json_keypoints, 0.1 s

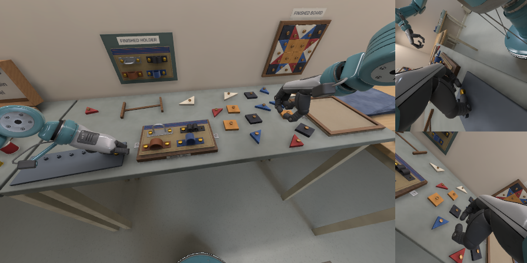R 473 -309 132, 0 0 -100, 100 0 0, 4, tips 18 33 107, 18 61 108, 6 44 74. L 506 216 7, 34 -7 -94, 19 98 0, 11, tips 17 -28 107, 17 -66 108, 6 -43 73. Base. Head -9 46. Camera 206 -12 381, 69 -11 -72, -15 -99 0
{"right": {"points": [473.0, -309.3, 251.6, 460.8, -309.0, 131.6, 485.1, -309.0, 131.6], "thumb": [17.9, 32.8, 106.5], "index": [17.9, 60.7, 108.2], "middle": [6.4, 43.6, 74.5]}, "left": {"points": [466.1, 223.6, 119.5, 509.3, 231.1, 6.7, 503.4, 200.2, 6.8], "thumb": [17.0, -28.3, 106.5], "index": [17.5, -66.0, 108.0], "middle": [6.2, -43.4, 73.3]}, "base": [0.0, 0.0, 0.000], "head": [-0.153, 0.798]}

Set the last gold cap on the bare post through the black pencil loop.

{"right": {"points": [473.0, -309.3, 251.7, 461.0, -308.9, 131.7, 484.9, -309.0, 131.7], "thumb": [18.0, 32.8, 106.5], "index": [17.8, 60.5, 108.0], "middle": [6.3, 43.0, 74.1]}, "left": {"points": [466.9, 223.6, 128.9, 509.0, 232.2, 15.7, 503.9, 201.4, 15.8], "thumb": [17.0, -28.4, 106.5], "index": [17.6, -66.2, 108.0], "middle": [6.2, -43.5, 73.6]}}
